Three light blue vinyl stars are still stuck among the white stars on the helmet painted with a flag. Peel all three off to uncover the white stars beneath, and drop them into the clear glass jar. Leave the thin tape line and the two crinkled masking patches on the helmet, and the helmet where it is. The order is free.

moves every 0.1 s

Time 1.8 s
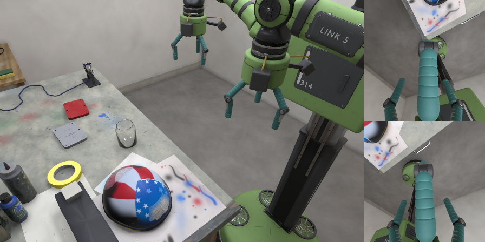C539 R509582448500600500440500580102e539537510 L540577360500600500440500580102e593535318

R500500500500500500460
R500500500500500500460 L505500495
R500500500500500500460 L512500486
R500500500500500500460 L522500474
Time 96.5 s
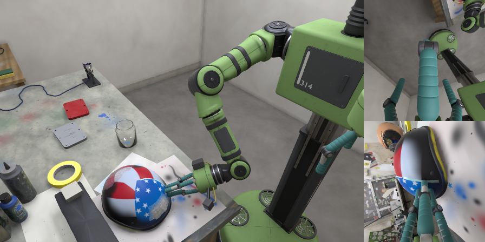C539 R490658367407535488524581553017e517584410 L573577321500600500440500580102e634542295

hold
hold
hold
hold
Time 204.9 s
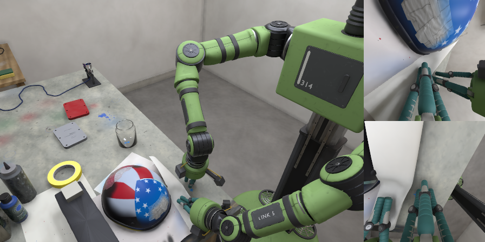C539 R507669384491598518502482598017e505575432 L500669364442547567460412527003e584594327

hold
hold
hold
R499502500
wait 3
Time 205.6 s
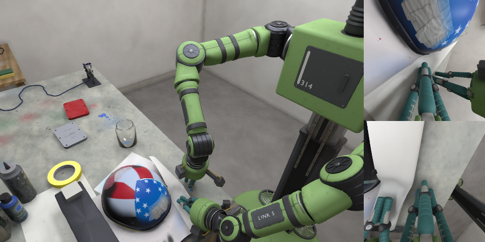C539 R507669384491598519501481598017e506575431 L500669364442547567460412527003e584594327

R500502500
R500502499
hold
hold
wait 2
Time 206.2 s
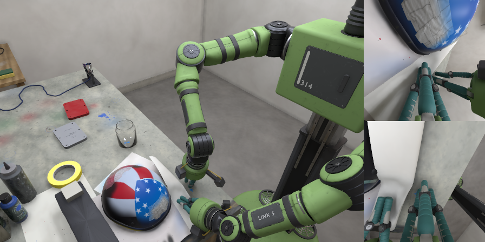C539 R507669384491598519502481598017e506575431 L500669364442547567460412527003e584594327

hold
hold
R500502499
hold
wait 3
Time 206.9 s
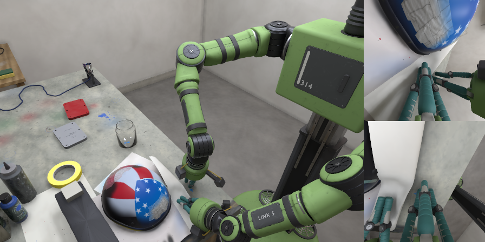C539 R507670384491598519502481598017e506575431 L500669364442547567460412527003e584594327

R501502499
hold
hold
hold
hold
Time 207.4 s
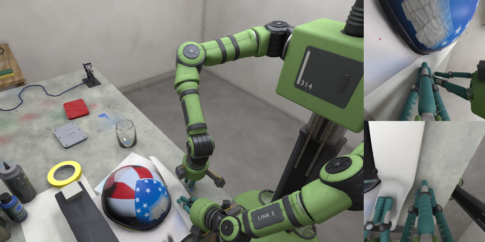C539 R507670383491598519502481598017e506575430 L500669364442547567460412527003e584594327

hold
hold
R501502499
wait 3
R501502499
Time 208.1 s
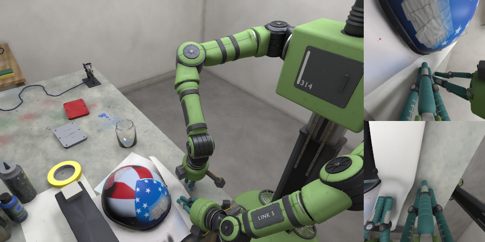C539 R507670383491598519502481598017e506576430 L500669364442547567460412527003e584594327

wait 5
R501501499
hold
hold
R502501498
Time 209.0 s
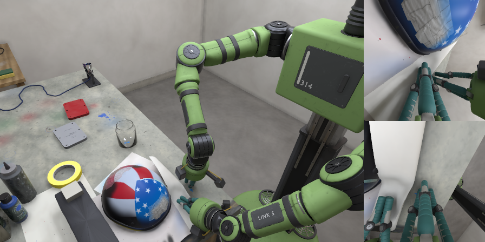C539 R507670383491598519502481598017e506576430 L500669364442547567460412527003e584594327

hold
hold
hold
hold
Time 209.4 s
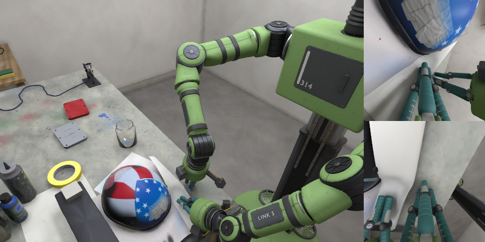C539 R508670383491598519502481598017e506576430 L500669364442547567460412527003e584594327

hold
hold
R500502499
hold
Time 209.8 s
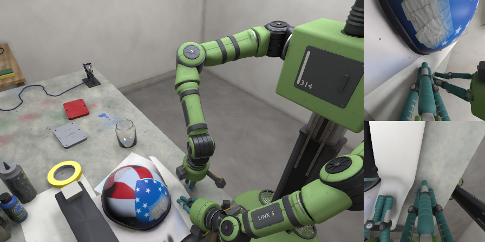C539 R508670383491598519502481598017e506576430 L500669364442547567460412527003e584594327

R501502498
hold
hold
R501502499
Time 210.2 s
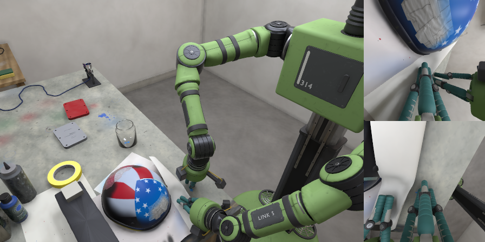C539 R508670382491598519502481598017e506576430 L500669364442547567460412527003e584594327

hold
hold
hold
hold
hold
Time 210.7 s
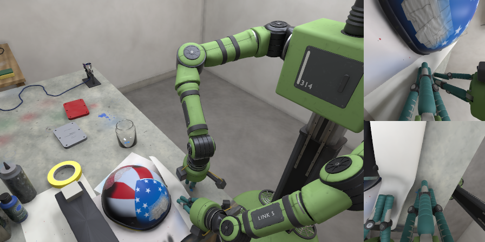C539 R508670382491598519502481598016e506576429 L500669364442547567460412527003e584594327

hold
hold
hold
hold
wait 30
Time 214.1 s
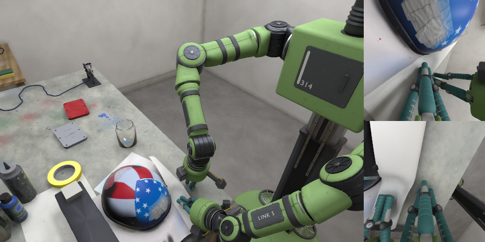C539 R508670382491598519502481598016e506576429 L500669364442547567460412527003e584594327

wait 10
R500501500
R500500500
R500498500
R500497499499500499500
R499497496495500497500
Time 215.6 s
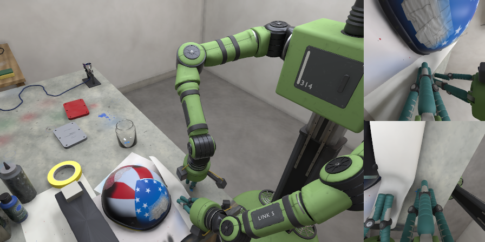C539 R508669382492598518501482598017e506576430 L500669364442547567460412527003e584594327

R498498492490500495500
R498500490485500493500
R498501489484500493500
R499502492488500494500
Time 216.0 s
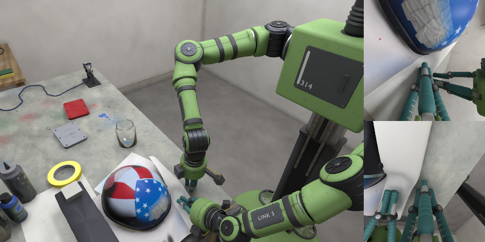C539 R508669379498600505501495600018e505576435 L500669364442547567460412527003e584594327

R499503495
hold
R499503499
hold
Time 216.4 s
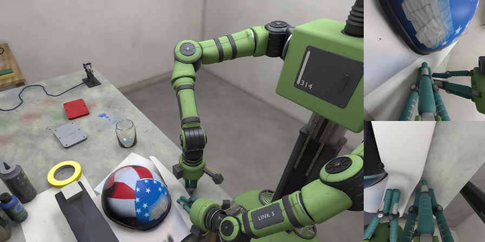C539 R508670379500600501501499600018e504577438 L500669364442547567460412527003e584594327

hold
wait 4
R499500500499500500500
hold
hold
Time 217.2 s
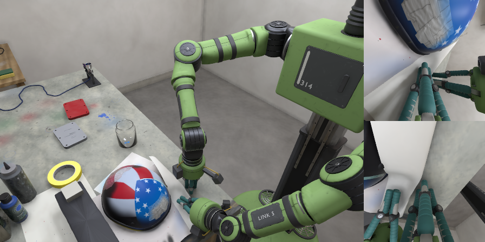C539 R508670379500600500501500600018e504577438 L500669364442547567460412527003e584594327

R499501499
hold
hold
R500501500
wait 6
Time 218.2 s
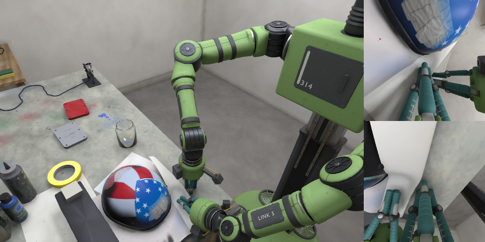C539 R508670378500600500501500600018e504577438 L500669364442547567460412527003e584594327

R500502500
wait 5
R499503500500500500500
R499505500
R499507500
R499508500
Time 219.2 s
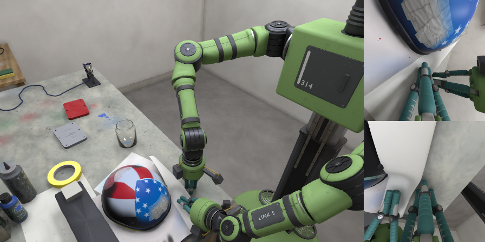C539 R508670378500600500501500600018e504577438 L500669364442547567460412527003e584594327

hold
hold
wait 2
R499507500
R499505500
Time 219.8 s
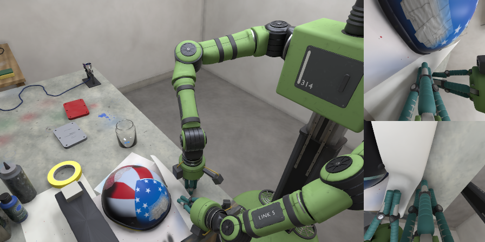C539 R508670378500600500501500600018e504577438 L500669364442547567460412527003e584594327

R499504500
R499502500500500500492
hold
hold
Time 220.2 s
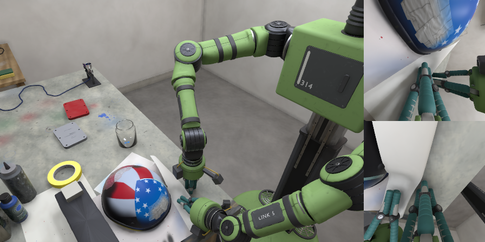C539 R508670378500600500501500600016e504577438 L500669364442547567460412527003e584594327

hold
hold
hold
hold
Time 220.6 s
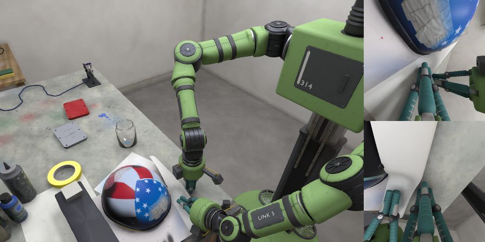C539 R508670378500600500501500600010e504577438 L500669364442547567460412527003e584594327

R500502500500500500503
R500502500500500500497
hold
R500502500500500500496
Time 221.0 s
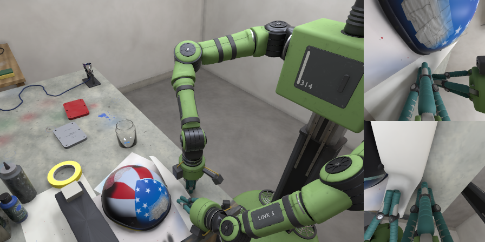C539 R508671378500600500501500600005e504577438 L500669364442547567460412527003e584594327

Re500497498
hold
hold
R500502500
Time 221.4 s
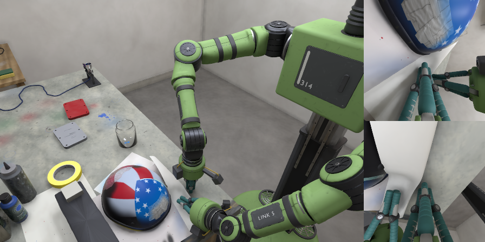C539 R508671378500600499501501600007e504577438 L500669364442547567460412527003e584594327

hold
hold
R500501500
R500499500
R500498500
